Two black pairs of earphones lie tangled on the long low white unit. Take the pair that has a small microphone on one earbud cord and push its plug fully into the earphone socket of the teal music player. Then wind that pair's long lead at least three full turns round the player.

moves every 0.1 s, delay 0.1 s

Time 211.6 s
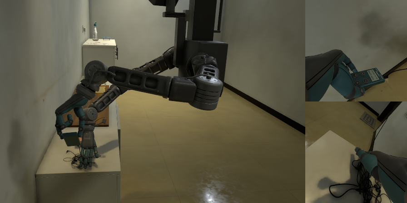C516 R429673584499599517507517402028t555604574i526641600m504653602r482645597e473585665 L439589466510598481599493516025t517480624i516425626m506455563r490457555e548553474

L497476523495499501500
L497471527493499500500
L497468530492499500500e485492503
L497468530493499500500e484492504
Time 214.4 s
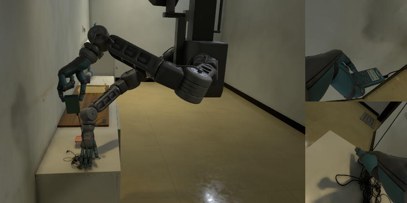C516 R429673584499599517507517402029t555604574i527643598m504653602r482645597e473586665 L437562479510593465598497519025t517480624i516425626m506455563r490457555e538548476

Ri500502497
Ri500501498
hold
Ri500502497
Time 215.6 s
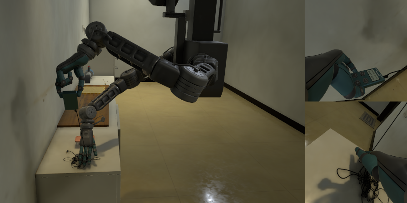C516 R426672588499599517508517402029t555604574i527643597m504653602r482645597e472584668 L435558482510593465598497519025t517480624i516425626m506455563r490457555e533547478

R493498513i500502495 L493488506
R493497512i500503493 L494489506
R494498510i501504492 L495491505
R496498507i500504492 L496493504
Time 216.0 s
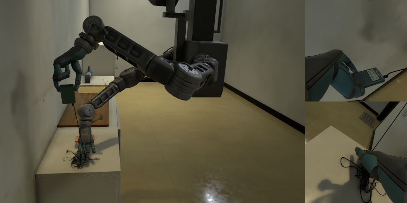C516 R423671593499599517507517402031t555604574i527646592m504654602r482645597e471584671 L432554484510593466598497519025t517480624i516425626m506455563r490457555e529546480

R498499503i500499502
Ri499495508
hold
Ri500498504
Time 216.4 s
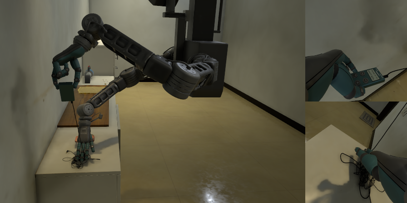C516 R423671594499599517507517402030t555604574i527644595m504654602r482645597e471584672 L432553485510593465598496519025t517480624i516425626m506455563r490457555e528546480

hold
hold
hold
hold
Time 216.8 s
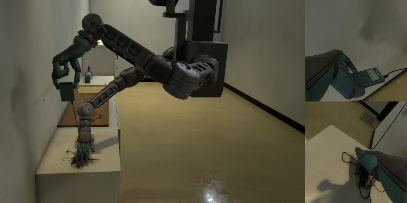C516 R423671594499598517507517402030t555604574i527644597m504653602r482645597e471584672 L431553485510593465598497519025t517480624i516425626m506455563r490457555e528546480

hold
hold
L499495500
L499490500
L499484500
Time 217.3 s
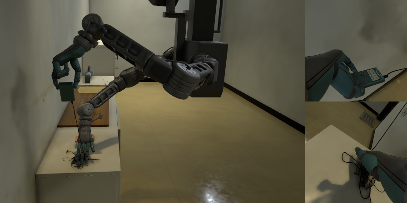C516 R423671594499598517507517402030t555604574i527644597m504653602r482645597e471584672 L431552485510593465598496519025t517480624i516425626m506455563r490457555e528545481

L500481500
L500480500
L500480500t501474493
L500480500
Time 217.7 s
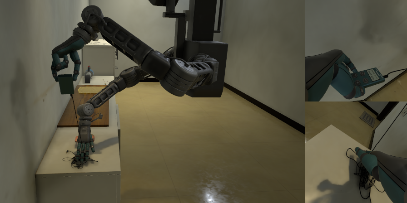C516 R423671594499599517507517402030t555604574i527644597m504654602r482645597e471584672 L431544485510593466598497519025t517480624i516425626m506455563r490457555e525542482

R500500500 L500480500
L500479500
Ri500500499 L499480500
Ri500500499 L500483499
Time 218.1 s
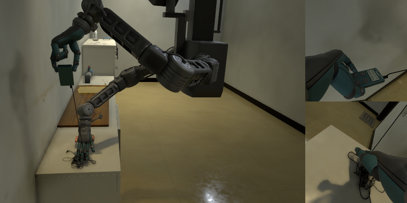C516 R423671594499599517507517402030t555604574i527644597m504654601r482645597e471584672 L431536485510593465598497519025t517480624i516425626m506455563r490457555e522539484

Ri500500498m500499501 L500487500
Ri500500498
Ri500500498
Ri500500497 L500500500
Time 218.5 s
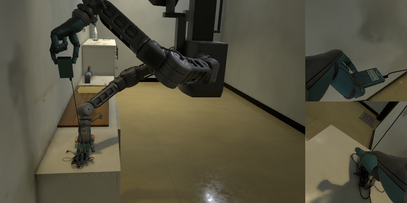C516 R423671594499599517507517402028t555604574i527641600m504653602r482645597e471584672 L431532485510593465598497519025t517480624i516425626m506455563r490457555e521537485

Le503497499
Ri500502496
Ri500502499
Ri500500501
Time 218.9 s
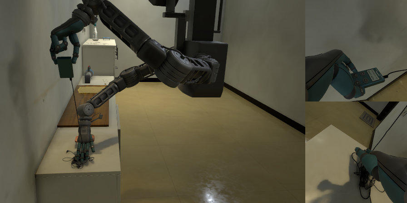C516 R423671594499599517507517402029t555604574i527643596m504653602r482645597e471584672 L431532485510593465598497519025t517480624i516425626m506455563r490457555e522537485

Ri500500501
hold
Ri500501499
hold
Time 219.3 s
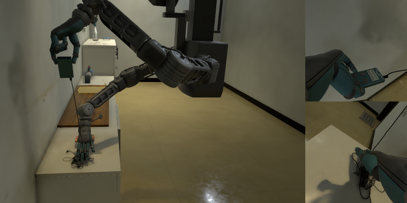C516 R423671594499598517507517402029t555604574i527643597m504653602r482645597e471584672 L431532485510593465598497519025t517480624i516425626m506455563r490457555e522537485

hold
hold
hold
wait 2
L500496500
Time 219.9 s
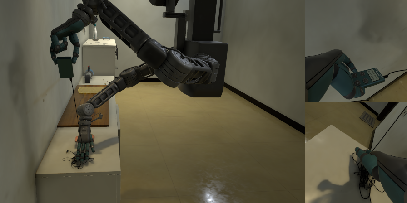C516 R423671594499598517507517402029t555604574i527643597m504653602r482645597e471584672 L431532485510593465598497519025t517480624i516425626m506455563r490457555e522537485

L500492500
L500487500
L499485500
L499483500
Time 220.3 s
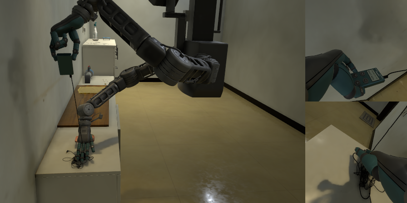C516 R423671594499599517507517402029t555604574i527644597m504653602r482645597e471584672 L431527485510593465598497519025t517480624i516425626m506455563r490457555e520535486

L500483500
L500483500
L500484500
L500484500
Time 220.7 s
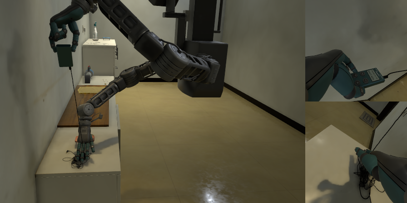C516 R423671594499599517507517402029t555604574i527644597m504653602r482645597e471584672 L431521485510593465598496519025t517480624i516425626m506455563r490457555e518532488

L500484500
L500486500
L500489500
L500494500
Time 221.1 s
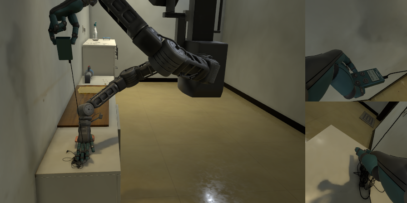C516 R423671594499599517507517402029t555604574i527644596m504653602r482645597e471584672 L431515485510593465598497519025t517480624i516425626m506455563r490457555e516528491

L500498500
hold
hold
hold
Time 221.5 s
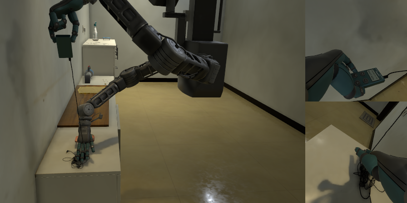C516 R423671594499599517507517402029t555604574i527644596m504653602r482645597e471584672 L431514485510593465598496519025t517480624i516425626m506455563r490457555e516528491

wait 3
R499500501 L500497500
R498499503 L500494500
R497499505 L499491500
R496499506 L499489500
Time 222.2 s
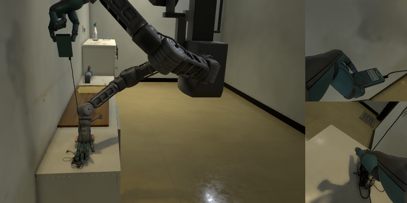C516 R422671595499599517507517402029t555604574i527644596m504653602r482645597e471583672 L431513485510593465598496519025t517480624i516425626m506455563r490457555e515526492

R495499507 L500488500
R495499507 L500488500
R496499507 L500488500
R496498507 L500488500
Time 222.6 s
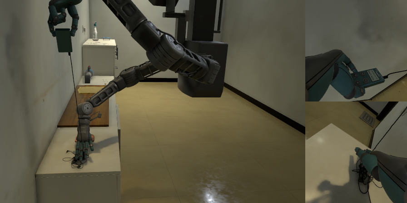C516 R420670597499599517508517402029t555604574i527644596m504653602r482645597e471583674 L431508485510593465598496519025t517480624i516425626m506455563r490457555e514523494

R497498506 L500490500
R497499504 L500492500
Rm500501500
hold
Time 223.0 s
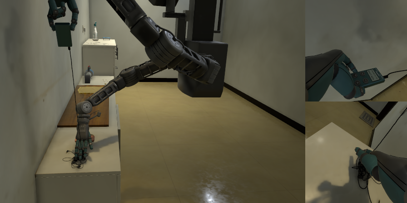C516 R419670600499599517507517402029t555604574i527644596m504653602r482645597e471583675 L431504485510593465598497519025t517480624i516425626m506455563r490457555e513521496

hold
Rm500499501
hold
hold
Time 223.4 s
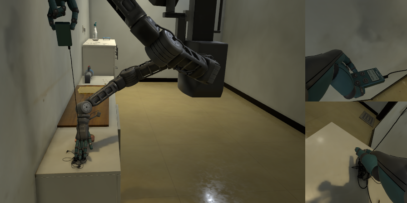C516 R419670599499599517507517402030t555604574i527644596m504654602r482645597e471583675 L431504485510593465598496519025t517480624i516425626m506455563r490457555e513521495

hold
hold
hold
hold
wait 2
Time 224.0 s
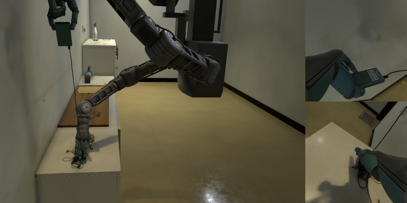C516 R419670599499598517507517402030t555604574i527644596m504653602r482645597e471583675 L431504485510593465598496519025t517480624i516425626m506455563r490457555e513521495

L501496500
L502492500
L503487501
L504485501501500500500
L504483501t500474493i502528492
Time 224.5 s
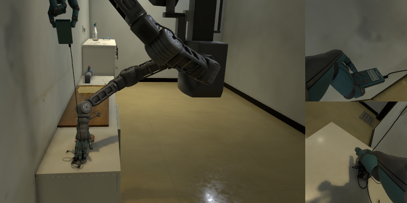C516 R419670599499598517507517402030t555604574i527644596m504654602r482645597e471583675 L432501485510593465598496519025t517480624i516425626m506455563r490457555e513518497

L504484500
L504483500
L504484500
L504486501
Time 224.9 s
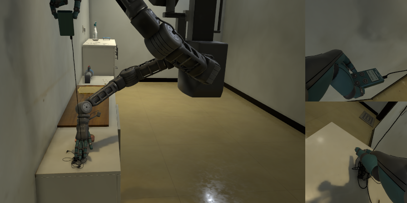C516 R419670599499599517507517402030t555604574i527644596m504654602r482645597e471583675 L434494485510594466598496519025t516480624i514425625m506455563r490457555e512513501

L503490500
hold
hold
hold
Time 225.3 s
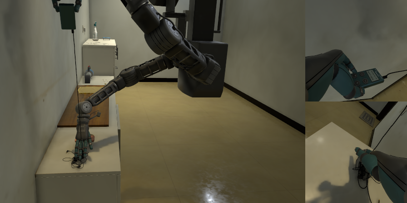C516 R419670599499599517507517402030t555604574i527644596m504654602r482645597e471583675 L435491485510594466598496519025t516480624i514425625m506455563r490457555e512512502

hold
hold
R500496504 L501501503e503500497
R499493508 L503503507
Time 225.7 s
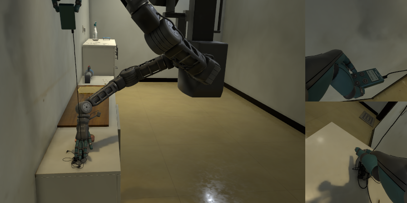C516 R419670599499599517507517402030t555604574i527644596m504654602r482645597e471583675 L435491485510593466598496519025t516480624i514425625m506455563r490457555e512512502

R498489513 L504505511
R499486516 L505507513
R499484518 L506507514
R499485518 L506507514
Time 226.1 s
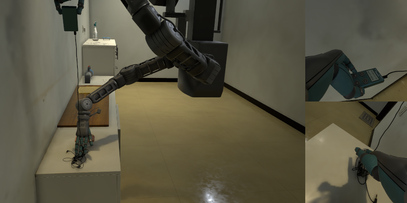C516 R419665605499599517507517402030t555604574i527644596m504654602r482645597e470580683 L437493490510593466598496519025t516480624i514425625m506455563r490457555e513515499

R499486517 L505507514
R499486516e499489518 L505507513e505502495
R499487513 L504505511e506499495
R499490510 L504504508e505499496
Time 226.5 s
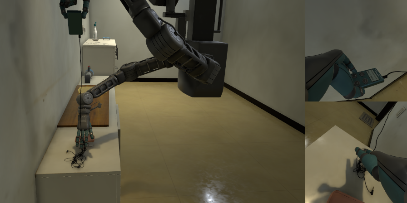C516 R418659612498598517507517402030t555604574i527644596m504654602r482645597e469576691 L439496496510593466598496519025t516480624i514425625m506455563r490457555e515516496

R499495506 L502502505e503500498
hold
Lt500474493
hold
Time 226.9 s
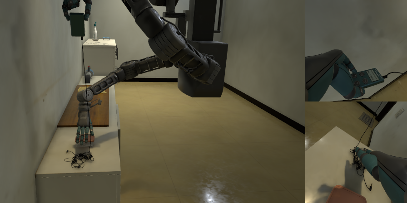C516 R418657614499599517507517402030t555604574i527644596m504654602r482645597e469575692 L440497497510593466598496519025t516480624i514425625m506455563r490457555e516516496

hold
L500500500
hold
hold
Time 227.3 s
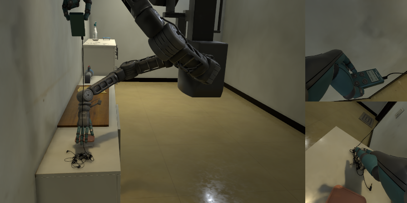C516 R418657614499598517507517402030t555604574i527644596m504654602r482645597e469575692 L440497497510594466598496519025t515480624i514425625m506455563r490457555e516516496

hold
hold
hold
hold
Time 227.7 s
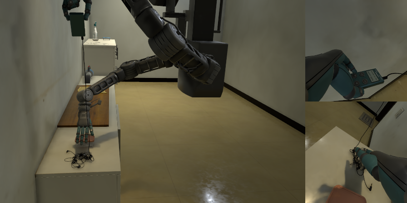C516 R418657614499598517507517402030t555604574i527644596m504654602r482645597e469575692 L440497497510594466598496519025t514480624i514425625m506455563r490457555e516516496

hold
hold
hold
hold
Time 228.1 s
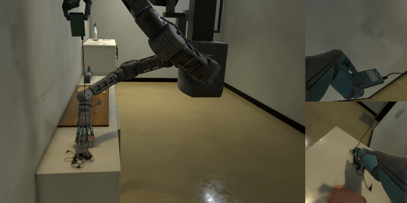C516 R418657614499598517507517402030t555604574i527644596m504654602r482645597e469575692 L440497497510594466598496519025t514480624i514425625m506455563r490457555e516516496

hold
hold
hold
hold
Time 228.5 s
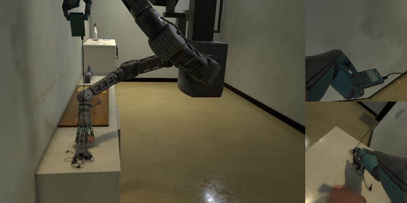C516 R418657614499598517507517402030t555604574i527644596m504654602r482645597e469575692 L440497497510594466598496519025t514480624i514425625m506455563r490457555e516516496

hold
hold
hold
hold
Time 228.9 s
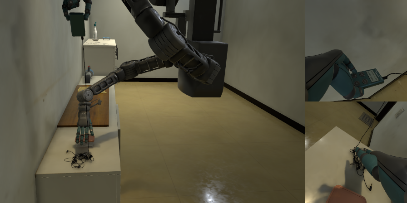C516 R418657614499598517507517402030t555604574i527644596m504654602r482645597e469575692 L440497497510594466598496519025t514480624i514425625m506455563r490457555e516516496

hold
hold
R502490508499503499500 L499507509505496497500e499496503
R504478517497507498500 L499515520511492494500e498493506
